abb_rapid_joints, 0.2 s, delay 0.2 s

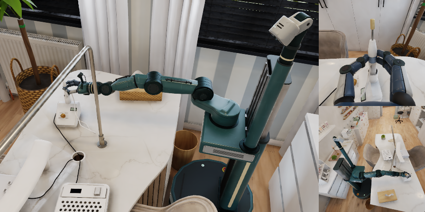R joints 24 -33 77 35 31 -15 59, 868 25 929, 99 3 -16, 4 -100 4, 12, tips 0 -12 121, 10 15 123, -10 14 123. Torso joints 584. Camera 219 1043 1862, 12 -73 -67, -98 -21 6
MoveAbsJ [24.0,-33.3,77.2,34.7,30.5,-14.5,59.5], vmax, fine, tool0;
g_MoveTo 12.0;
Set_thumb [0.0,-11.9,121.1];
Set_index [9.7,14.6,123.1];
Set_middle [-9.7,14.3,122.8];
Set_torso [583.5];

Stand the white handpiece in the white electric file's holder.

MoveAbsJ [23.9,-33.0,79.2,33.2,29.2,-15.0,60.8], vmax, fine, tool0;
g_MoveTo 0.2;
Set_thumb [0.0,14.0,105.6];
Set_index [9.7,-9.4,112.0];
Set_middle [-9.7,-10.5,109.9];
Set_torso [584.6];
